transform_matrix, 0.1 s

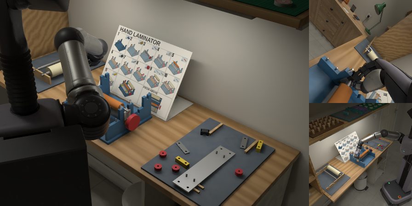R 629 -222 985, -4 1 -100, 88 48 -3, 16, tips 13 25 105, 18 53 105, 4 54 105, -10 68 102. Base. Camera -782 -38 1779, 79 -28 -54, -32 -95 2
matrix: -0.477 0.878 -0.037 0.629 0.879 0.477 0.011 -0.222 0.027 -0.027 -0.999 0.985; gripper: 0.016; thumb: 0.013 0.025 0.105; index: 0.018 0.053 0.105; middle: 0.004 0.054 0.105; ring: -0.010 0.068 0.102
base: 0.000 0.000 0.000

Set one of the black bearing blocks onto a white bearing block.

matrix: -0.477 0.878 -0.037 0.629 0.878 0.478 0.011 -0.221 0.027 -0.028 -0.999 0.985; gripper: 0.001; thumb: 0.013 0.033 0.102; index: 0.018 0.047 0.104; middle: 0.004 0.051 0.105; ring: -0.010 0.069 0.102
